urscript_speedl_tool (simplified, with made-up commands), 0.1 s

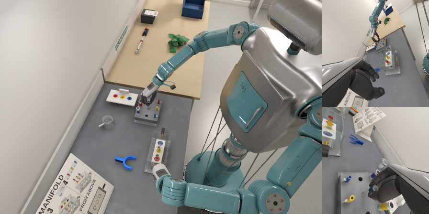R -9 979 829, 0 100 0, -87 0 -49, 8, tips 15 35 125, 24 58 126, 6 58 126. L 52 855 319, 0 100 0, 41 0 -91, 28, tips 15 -25 125, 21 -68 125, 4 -69 125. Base. Camera 1066, 5 77 63, 100 -6 0

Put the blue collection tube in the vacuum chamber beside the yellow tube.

right: speedl(in_tool([0.001, 0.000, -0.154, 0.00, 0.00, 0.00]), a=5)
right: rq_move(255)
right: set_thumb([0.000, 0.000, 0.000])
right: set_index([0.000, 0.000, 0.000])
right: set_middle([0.000, 0.000, 0.000])
left: speedl(in_tool([0.000, 0.000, 0.000, 0.00, 0.00, 0.00]), a=5)
left: rq_move(180)
left: set_thumb([0.000, 0.000, 0.000])
left: set_index([0.000, 0.000, 0.000])
left: set_middle([0.000, 0.000, 0.000])
set_base([0.000, 0.000, 0.00])
